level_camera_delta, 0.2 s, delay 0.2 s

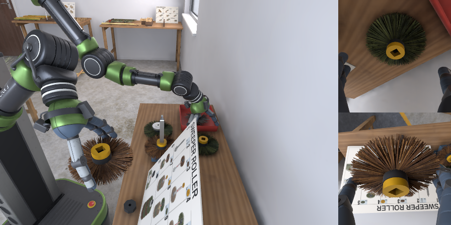R -144 328 322, 37 93 0, -2 0 100, 126, tips 0 -76 145, 12 76 146, -12 75 146. L 165 521 671, 22 93 -30, 79 1 61, 126, tips 0 85 139, 12 -84 141, -12 -84 141. Base. Camera 601, 2 54 84, 100 -3 0

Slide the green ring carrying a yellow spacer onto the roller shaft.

R500500500500500500493t500519506i500487504m500484505 L499519500500501500500t500500501i500501500m500500501 B500500500
